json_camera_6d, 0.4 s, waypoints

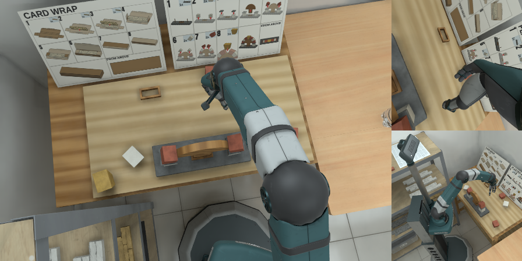R 70 -102 956, 30 49 82, -51 -65 57, 67, tips 15 6 124, 21 88 125, 4 88 125. Base. Camera 1087, 1 -22 -98
{"arm": {"position": [0.070, -0.102, 0.956], "rotation": [-0.806, 0.589, -0.052, -0.508, -0.645, 0.571], "gripper": 0.067, "thumb": [0.015, 0.006, 0.124], "index": [0.021, 0.088, 0.125], "middle": [0.004, 0.088, 0.125]}, "base": [0.000, 0.000, 0.000]}

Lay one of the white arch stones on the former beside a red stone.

{"arm": {"position": [0.102, -0.130, 0.983], "rotation": [-0.996, 0.061, -0.069, -0.082, -0.927, 0.367], "gripper": 0.067, "thumb": [0.015, 0.006, 0.124], "index": [0.021, 0.088, 0.125], "middle": [0.004, 0.088, 0.125]}, "base": [0.000, 0.000, 0.000]}
